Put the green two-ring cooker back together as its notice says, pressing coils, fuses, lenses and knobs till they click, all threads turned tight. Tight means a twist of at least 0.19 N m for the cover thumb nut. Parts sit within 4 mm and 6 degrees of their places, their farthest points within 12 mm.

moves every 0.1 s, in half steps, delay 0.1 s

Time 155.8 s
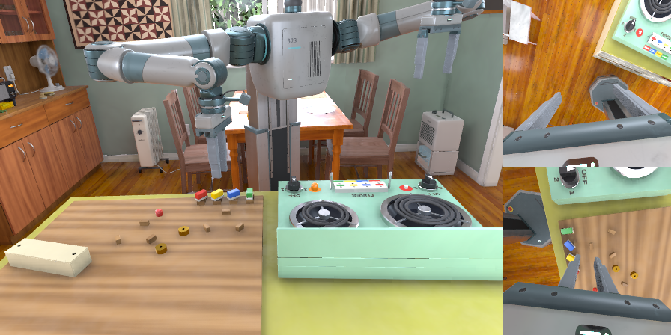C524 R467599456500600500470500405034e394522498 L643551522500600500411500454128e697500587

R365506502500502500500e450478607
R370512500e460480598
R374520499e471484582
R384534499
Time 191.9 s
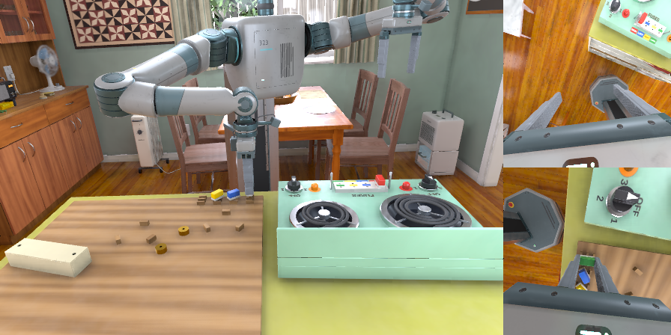C524 R493617471500600500497500400035e408541471 L619552534500600500412500453128e672500599

R529406495e535458474
R542414493500502500500
R552424491
R567434488
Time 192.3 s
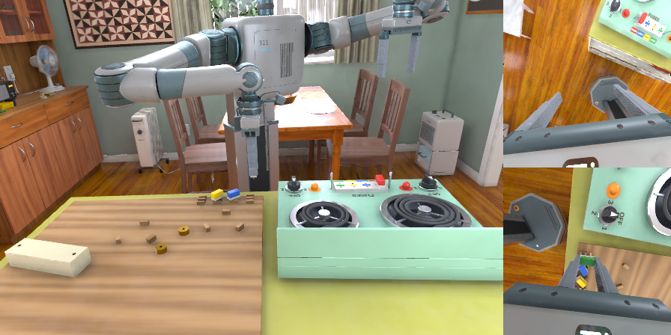C524 R499601469500600500496500400035e415535466 L619552534500600500412500453128e672500599

R580446484
R591458482500502500500
R601468480
R612480478
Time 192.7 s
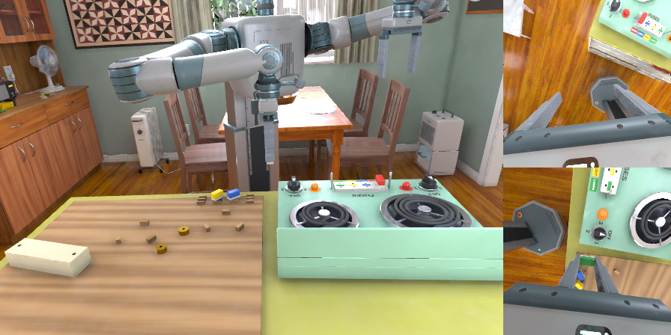C524 R513592466500600500495500400035e431533460 L619552534500600500412500453128e672500599

R622490476498502500500
R627502474498504500500
R627510474
R618520475
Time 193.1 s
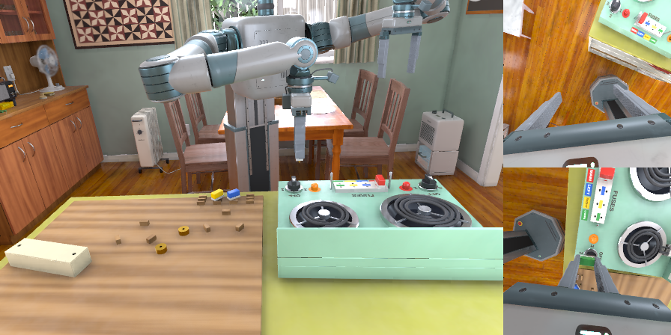C524 R535591462499600501494501400035e453533455 L619552534500600500412500453128e672500599

R608528479498502498500
R586544483e587516502
R566554486e562526505
R540552491e542526506
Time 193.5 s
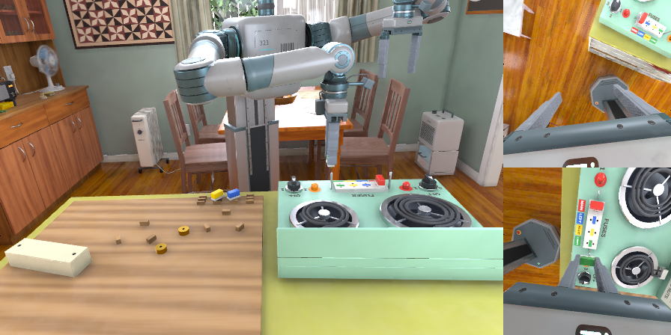C524 R553597459499600501492501400035e470536455 L619552535500600500412500453128e672500599

R519542495
R504526499
hold
hold
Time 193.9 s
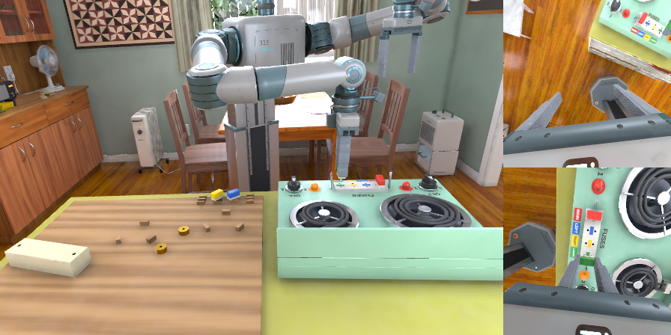C524 R557604457500600500492500400035e472539456 L619552535500600500412500453128e672500599

hold
hold
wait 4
R496510499
R496520499500502500500
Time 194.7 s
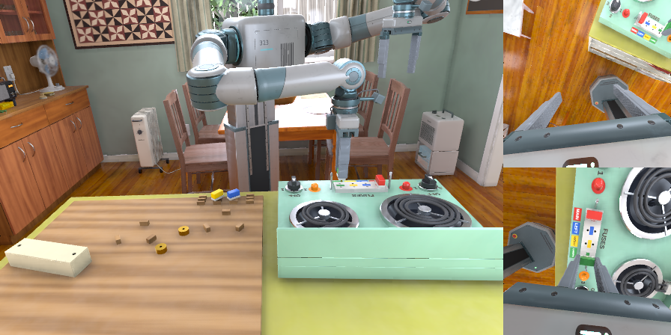C524 R557604457500600500492500400035e472539456 L619552535500600500412500453128e672500599

R496524501
R498520502
R498516502
R498516502
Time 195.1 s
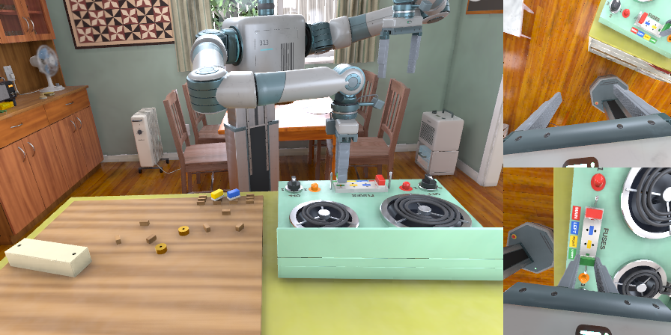C524 R557608457500600500492500400035e472541456 L619552535500600500412500453128e672500599

R496524501
R496534501
R496542501
R496548501
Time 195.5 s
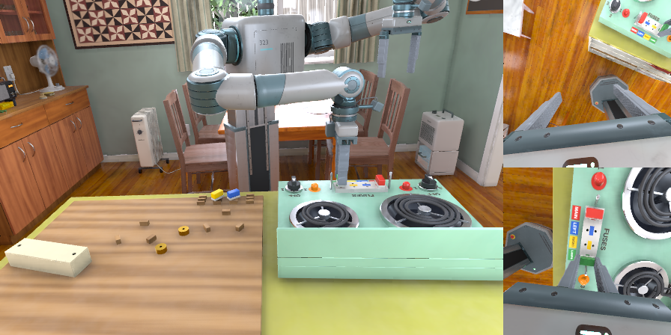C524 R557610457501600500492500400035e472543457 L619551535500600500412500453128e672500599

R496544501
hold
hold
hold
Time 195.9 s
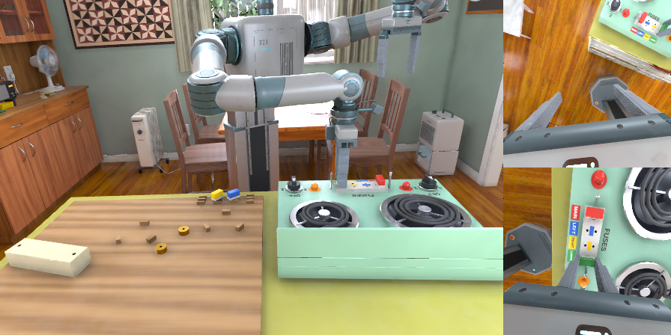C524 R557611457501600500492500400035e472543457 L619552535500600500412500453128e672500599

hold
R496526501
R496516501
R496504501
R496496501
R496492501
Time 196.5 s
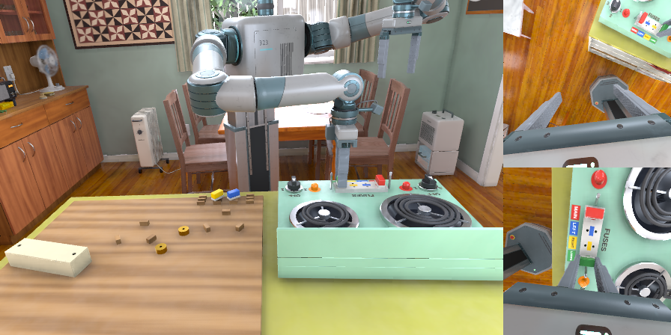C524 R557611457501600500492500400035e472543457 L619552534500600500412500453128e672500599

hold
hold
R497496504500500500500
hold
hold
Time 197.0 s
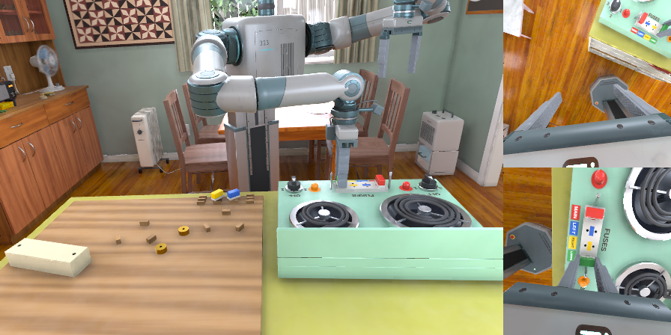C524 R557611457500600500492500400035e472543457 L619552534500600500412500453128e672500599

hold
R495496503500500500514
hold
R496498501
hold
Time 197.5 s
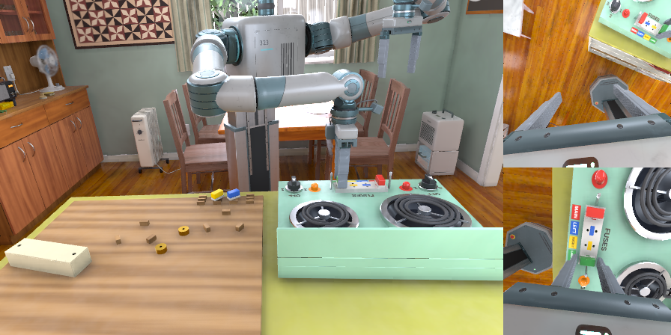C524 R557611458500600500492500400049e471543457 L619552535500600500412500453128e672500599

hold
R498498500
R498494502
R496484501
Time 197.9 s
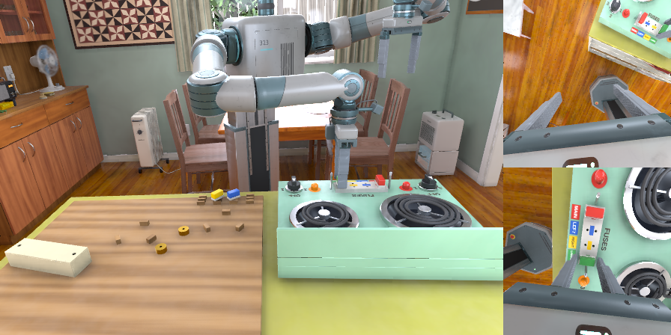C524 R557611457500600500492500400049e471543457 L619552534500600500412500453128e672500599

R494474501
R477466504500504500500
R456462508500508500500
R422466514500512500500
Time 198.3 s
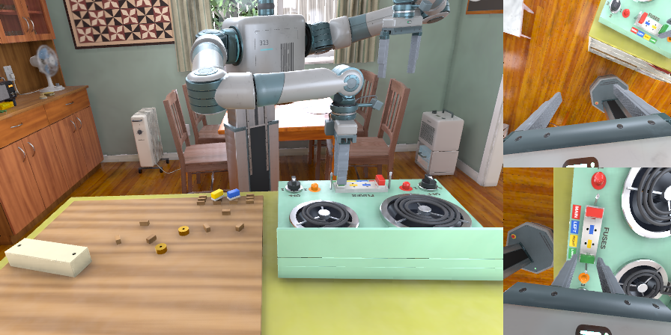C524 R555606458500600500491500400049e468540456 L619552535500600500412500453128e672500599

R397474518500518500500
R378484522500524500500
R370492523502528500500
R367496524502530500500
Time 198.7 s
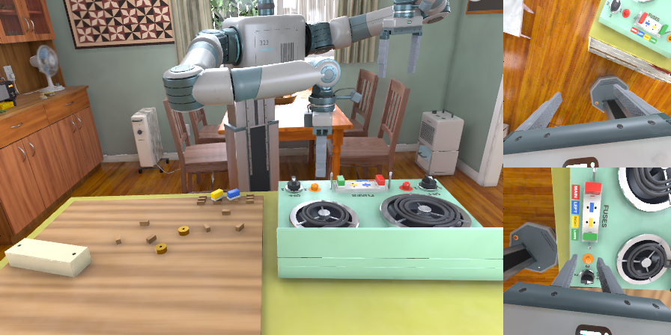C524 R537602460501600499479499402049e449539457 L619552535500600500412500453128e672500599

R370498523502532500500
R370498523502532502500
R369500525502532502500
R369500525502532502500
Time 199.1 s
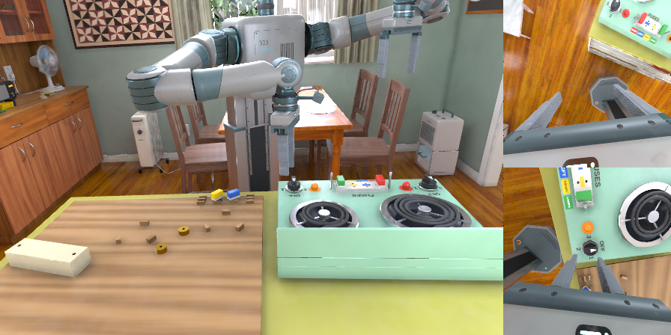C524 R515602464501600500461500408049e426539462 L619552534500600500412500453128e672500599

R369502525500534500500
R369504525500532500500
R371510525500530500500
R380516523502526502500
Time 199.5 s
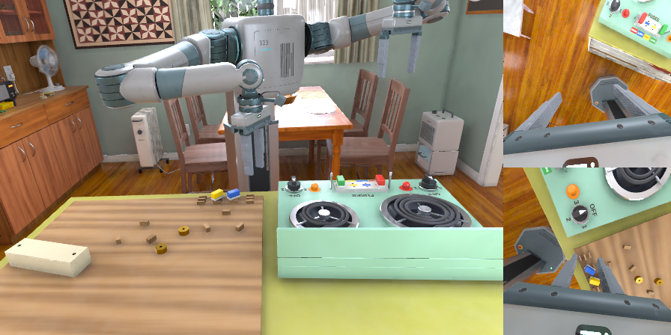C524 R492603468501600500443500418049e403536473 L619552534500600500412500453128e672500599

R389524520502522502500
R405534517500518502500
R424542515500514500500
R449542511
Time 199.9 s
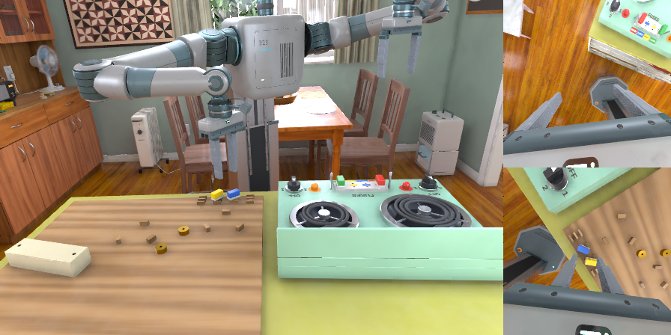C524 R473608471500600500433500426049e388534486 L619552534500600500412500453128e672500599

R472538507
R489526504
hold
R500502502
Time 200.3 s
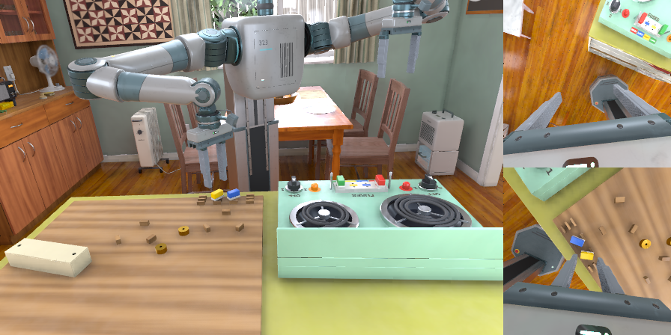C524 R468614472500600500431500427049e385535489 L619552534500600500412500453128e672500599

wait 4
R502498502
hold
R502498502
hold
hold
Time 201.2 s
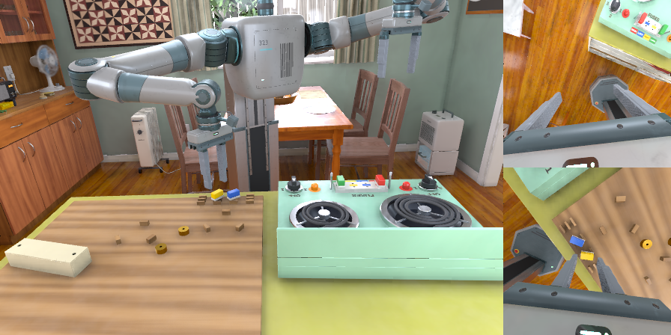C524 R468614472500600500431500427049e385535489 L619552534500600500412500453128e672500599

R502494500500502500500
R506490501500504500500
R520490502500510500500e520498479
R536494501500518500500e532506467
R551498501500528500500
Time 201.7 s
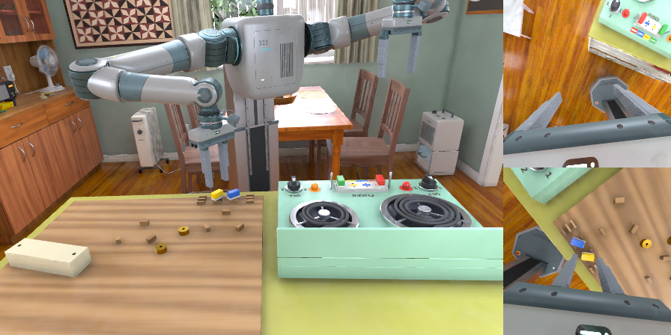C524 R471613471500600500427500431049e388535486 L619552534500600500412500453128e672500599

R555500500500534500500
R547502500500528500500
R535506500500520500500
R520504502
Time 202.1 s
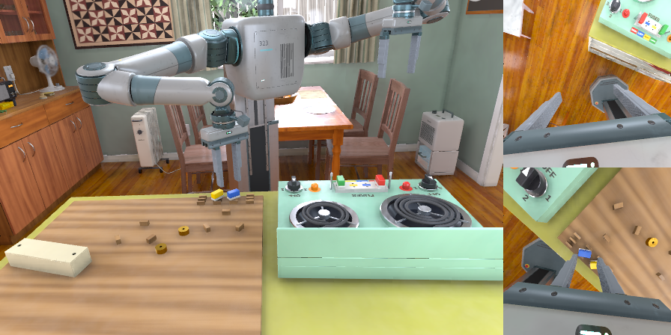C524 R479614471500600500417500445049e395538480 L619552534500600500412500453128e672500599

hold
hold
hold
R500518502
R498534502500502500500
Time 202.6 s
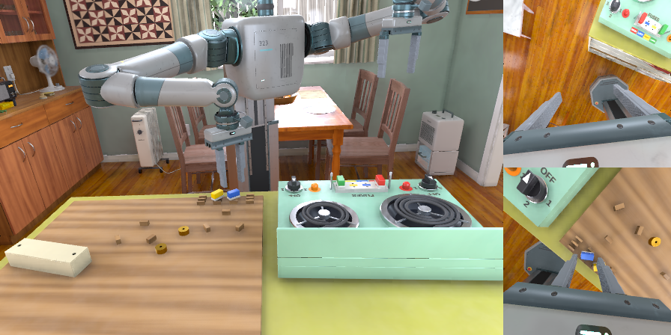C524 R480614471500600500416500446049e396539479 L619552534500600500412500453128e672500599

R498540502
R498534502
R500528502
R500524502
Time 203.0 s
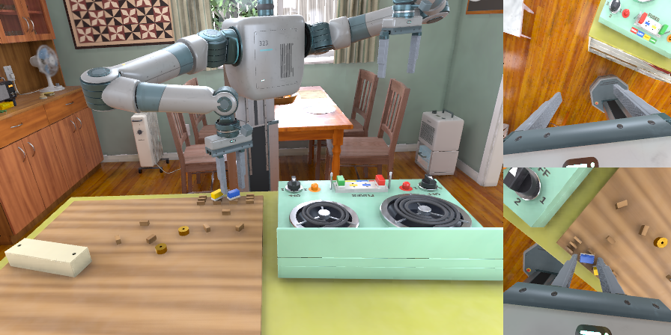C524 R480621471500600500415500447049e396541479 L619552534500600500412500453128e672500599

R500514502
R500506502
hold
hold
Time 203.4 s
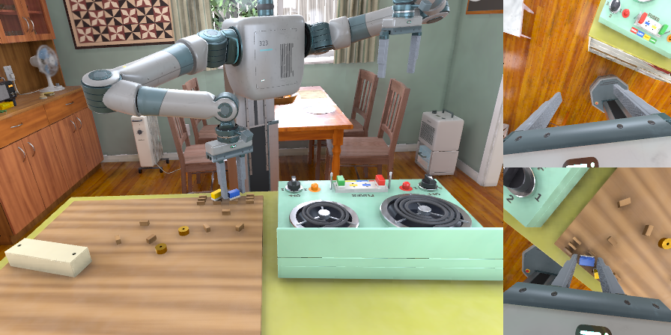C524 R480624471500600500415500447049e397542479 L619552534500600500412500453128e672500599

hold
R500498502500500500460
R500498502500500500460
R500498502498500500460
hold
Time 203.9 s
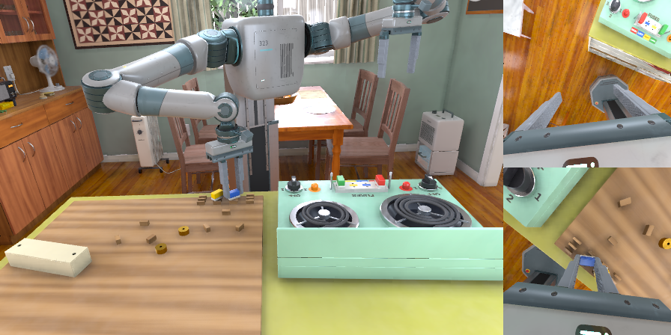C524 R480624471500600500415500447035e397542479 L619552534500600500412500453128e672500599

hold
hold
R500486502
R500470502
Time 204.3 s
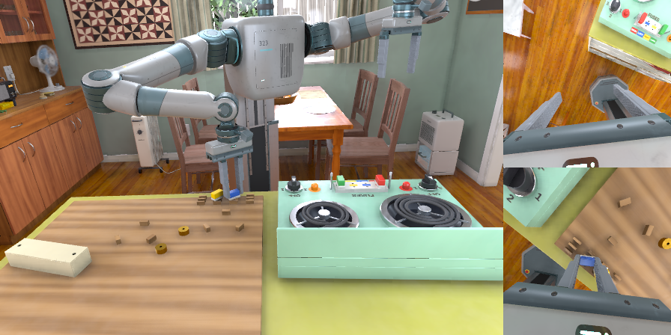C524 R480624471500600500415500447035e396542480 L619552534500600500412500453128e672500599

R502442500
R504416501500498500500
R510392500
R516382499502496500500e520454479
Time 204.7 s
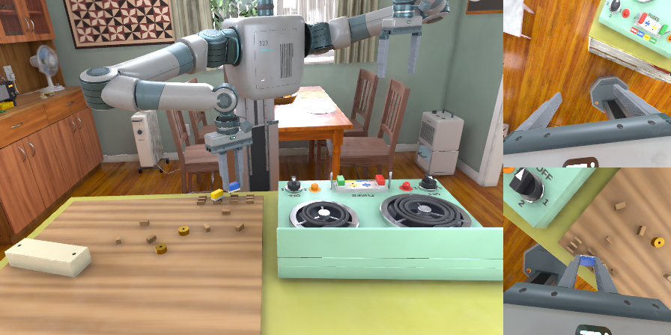C524 R481613471501600499416500446035e396538479 L619552534500600500412500453128e672500599

R529388499502494502500e530460469
R540404495500490502500
R556430492500486500500
R573454489500482500500
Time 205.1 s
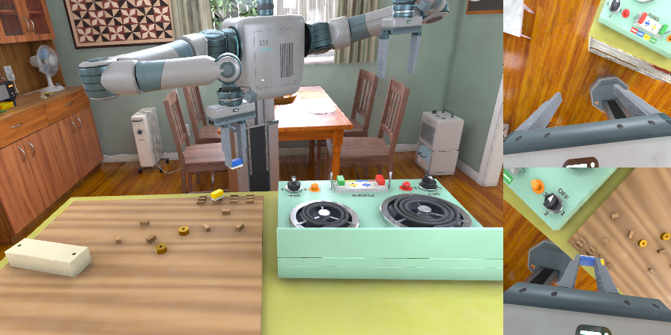C524 R486595470500600500418500443035e403532473 L619552534500600500412500453128e672500599

R594478485500474500500
R611490482500466500500
R622496480500460500500
R626498480498458500500
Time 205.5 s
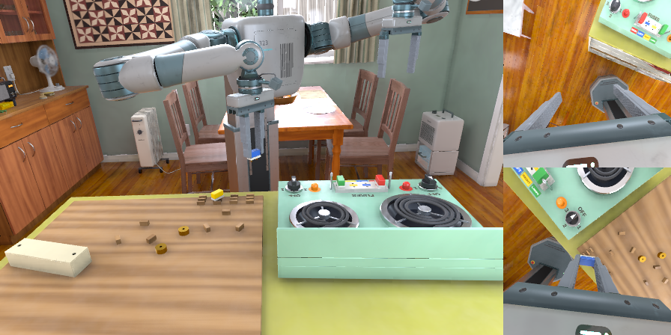C524 R503591467500600500429500430035e422533463 L619552534500600500412500453128e672500599

R623498482498456498500e626500458
R621498482498456498500
R619498481498456498500
R622500480498456498500
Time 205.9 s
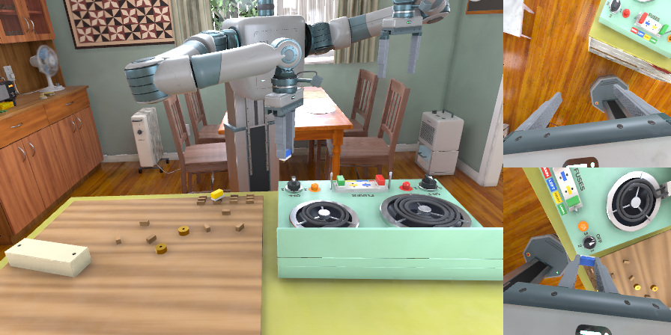C524 R525591464500600500450500413035e443533457 L619552534500600500412500453128e672500599

R624506480498456498500
R624510480498456498500
R624518480498460500500
R617528481498464500500
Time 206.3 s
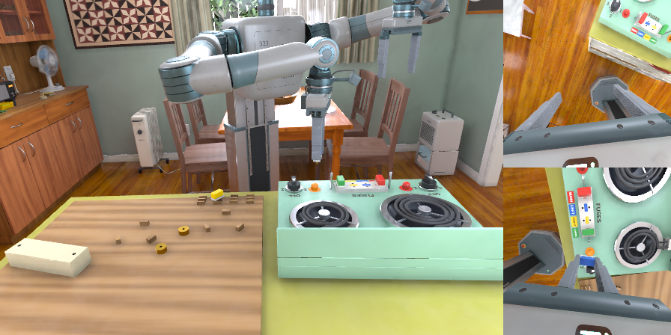C524 R547592460500600500475500403035e465534455 L619552534500600500412500453128e672500599

R601544482498472498500
R580556486498480498500
R548554491
R523542496
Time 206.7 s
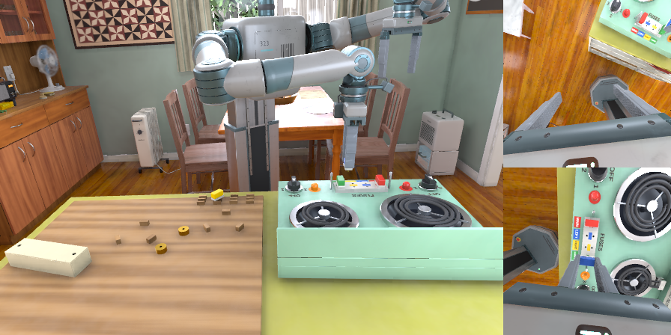C524 R564600457500600500491500400035e480538457 L620552535500600500412500453128e672500599

R504524499500498498500
hold
hold
hold
